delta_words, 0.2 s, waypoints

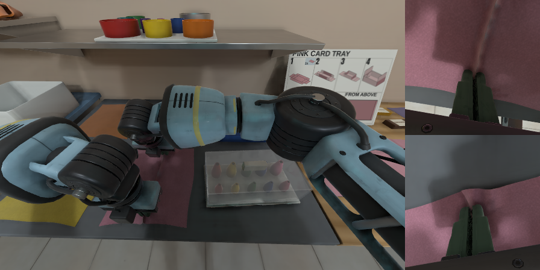R -135 377 305, 1 94 35, 100 1 -5, 3. L -147 380 113, 0 100 0, 100 0 -4, 3. Base. Head 2 44. Camera 393, 0 70 72, 100 0 0

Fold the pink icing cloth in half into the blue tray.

R right 1 up 6 away 1 tipleft 1 open 3 L up 8 tipaway 0 open 2 B500500500
